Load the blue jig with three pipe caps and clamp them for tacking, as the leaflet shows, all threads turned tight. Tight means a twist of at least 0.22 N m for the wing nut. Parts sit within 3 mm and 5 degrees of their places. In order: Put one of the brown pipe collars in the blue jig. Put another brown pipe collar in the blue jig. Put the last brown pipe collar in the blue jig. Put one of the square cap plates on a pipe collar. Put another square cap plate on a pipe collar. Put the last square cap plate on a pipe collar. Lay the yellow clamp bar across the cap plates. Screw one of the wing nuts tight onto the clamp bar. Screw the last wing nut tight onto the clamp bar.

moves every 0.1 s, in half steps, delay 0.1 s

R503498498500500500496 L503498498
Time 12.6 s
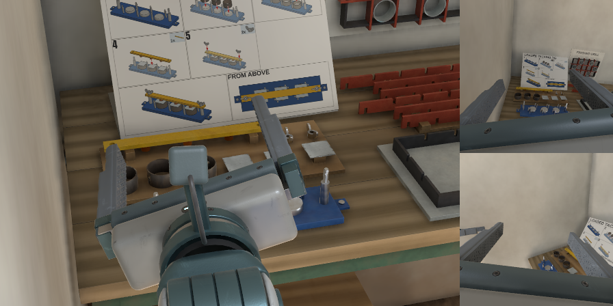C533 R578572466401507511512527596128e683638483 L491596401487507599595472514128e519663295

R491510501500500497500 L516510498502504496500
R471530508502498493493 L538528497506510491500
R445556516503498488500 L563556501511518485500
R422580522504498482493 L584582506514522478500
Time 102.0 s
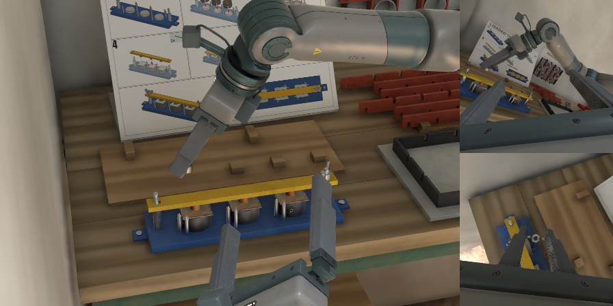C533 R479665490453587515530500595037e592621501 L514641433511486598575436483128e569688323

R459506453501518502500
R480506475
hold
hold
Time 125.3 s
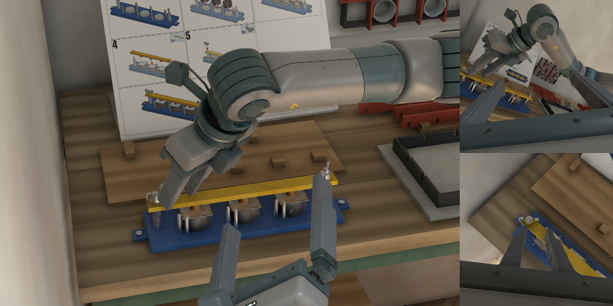C533 R480671478464587534568500573035e581624489 L514641433511486598575436483128e569688323

R438498520500486500500
R445496537500486500500
R458496555500486500500
R481498559501484502500
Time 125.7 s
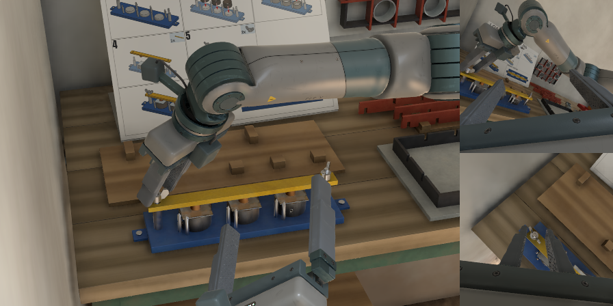C533 R471671482462587531563499578035e578621487 L513641433511486598575436483128e569688323

R503496555501484502500
R529496540501484502500
R549496526501486502500
R562500504500486500500
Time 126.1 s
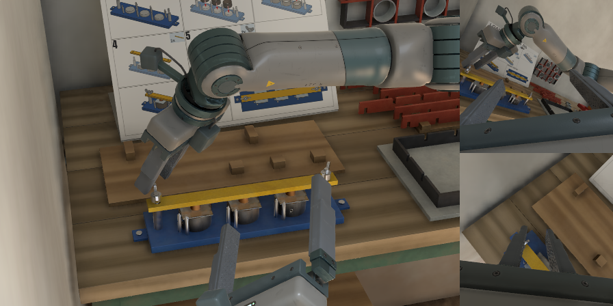C533 R471671489459587528556499583036e580619490 L513641433511486598575436483128e569688323

R565502480500486500500
R554500458500486500500
R536500447500486500500
R508498447500486500500
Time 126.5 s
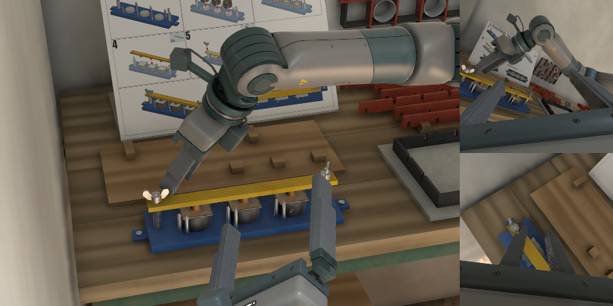C533 R480671487457587525550500587035e588622497 L514641433511486598575436483128e569688323

R484500450499484498500
R461498467499484498500
R444498481499484498500
R435498505500484500500
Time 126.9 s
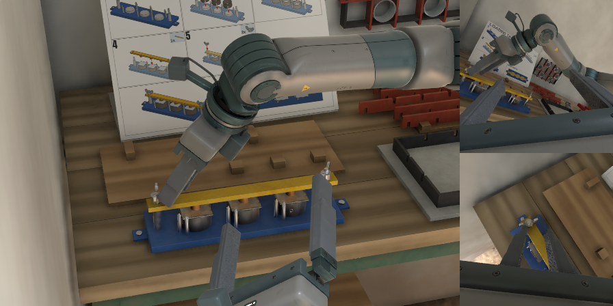C533 R477671480456587522543499590035e587622496 L514641433511486598575436483128e569688323

R436498527501484502500
R451498545501486502500
R472498550500486503500
R502496550500486503500
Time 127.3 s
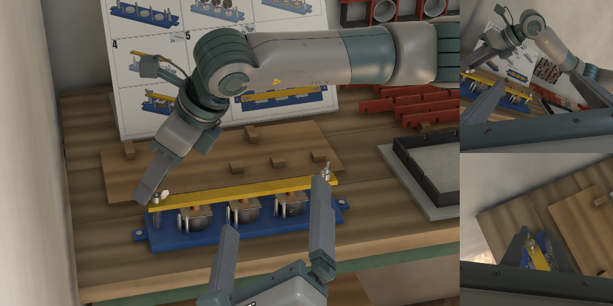C533 R468672484454587518535499594036e582619492 L513641433511486598575436483128e569688323

R527496544498486501500
R550498531500486500500
R564500513500486500500
R566502489502486499500
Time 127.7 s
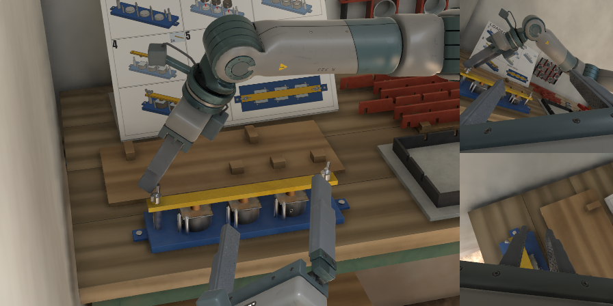C533 R471671490452587514528500596036e585619496 L514641433511486598575436483128e569688323

R560502471502486499500
R539500455500484500500
R514498448500484500500
R486498451500484500500
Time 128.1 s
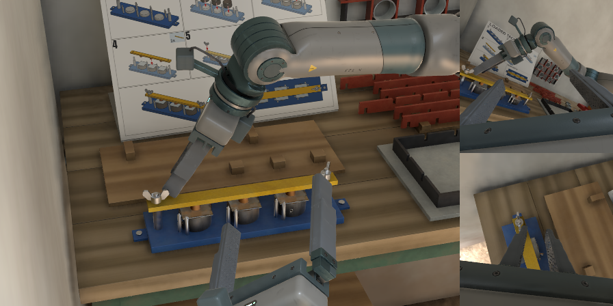C533 R479672486451587511520499598035e593621501 L514641433511486598575436483128e569688323

R462498458499484498500
R443498472499484498500
R433498492500486500500
R433496517501486502500
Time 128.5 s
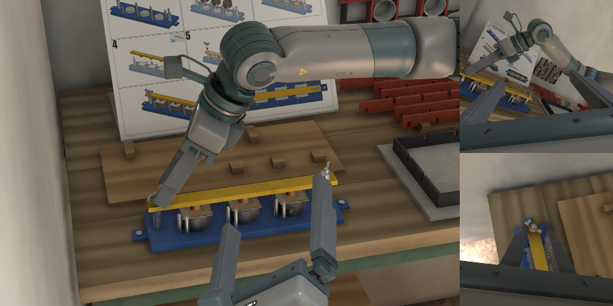C533 R474672480451587506512500599035e589620498 L514641433511486598575436483128e569688323

R445498533500486503500
R471498546498486501500
R498496548498486501500
R526496546501486502500
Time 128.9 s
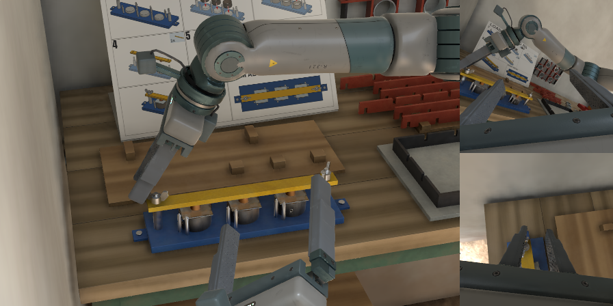C533 R465672484451587502504500600036e583617494 L513641433511486598575436483128e569688323

R547498537501486502500
R563500521503486500500
R569500499500486500500
R562500480500486500500
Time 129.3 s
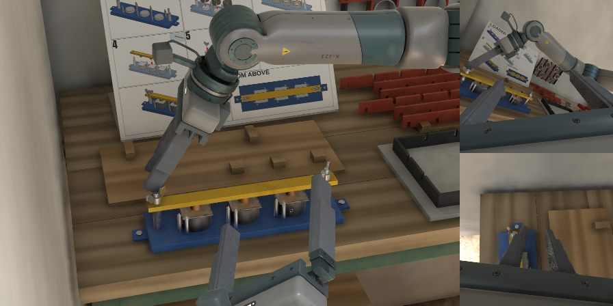C533 R471672490450587499497500600035e588618499 L513641433511486598575436483128e569688323

R543498461500484500500
R516500451500484500500
R490500448500484500500
R463500453499484498500
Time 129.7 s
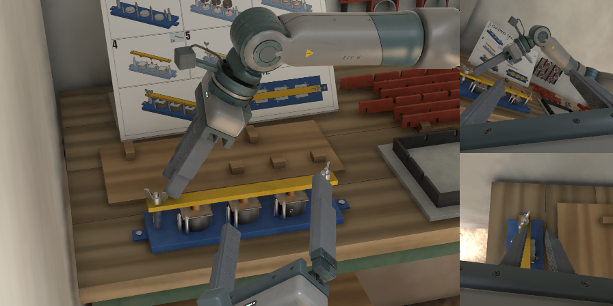C533 R477672485450587495489499599035e594620503 L514641433511486598575436483128e569688323

R445498461499484498500
R434496481500484500500
R432496502501486502500
R448498523501486502500
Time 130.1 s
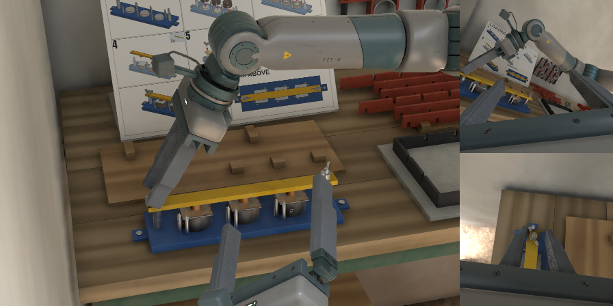C533 R469672480452587490480500598035e587618498 L514641433511486598575436483128e569688323

R468498538501486502500
R497496547501486502500
R517496547501488502500
R524498537500492500500
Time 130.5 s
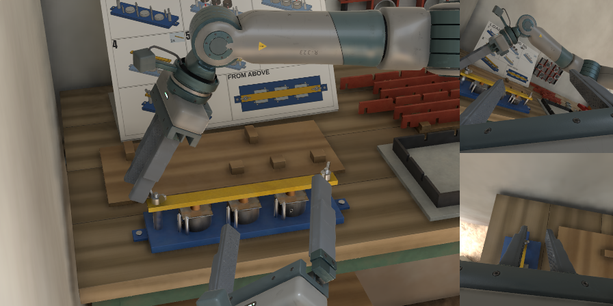C533 R464672484452587487473500596036e581615493 L514641433511486598575436483128e569688323

hold
R511500509500498500500
hold
hold
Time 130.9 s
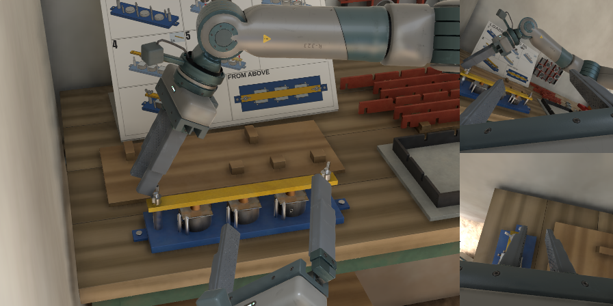C533 R466672487453587485470500595036e583615495 L513641433511486598575436483128e569688323

hold
R527500513502496499500
R546500516502490499500
R561500510502488499500
R560500491500484500500
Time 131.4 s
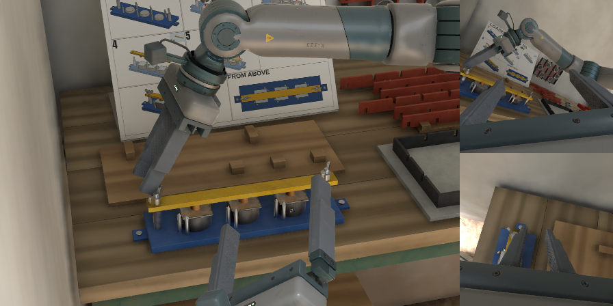C533 R468672489453587485469500595035e585616497 L513641433511486598575436483128e569688323

R544498468500484500500
R522498452500484500500
R493498446500486500500
R474498447500486500500
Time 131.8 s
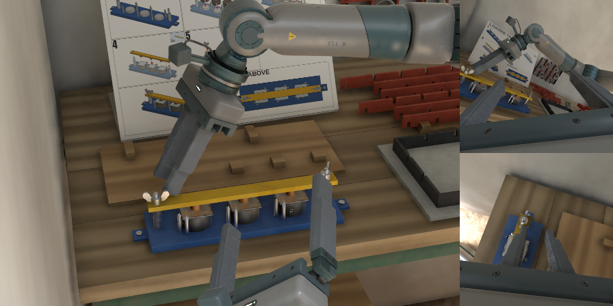C533 R475672486454587482461499592035e591618501 L514641433511486598575436483128e569688323

R467498458
R470498470
R479496478498498501500
R490498483498500501471
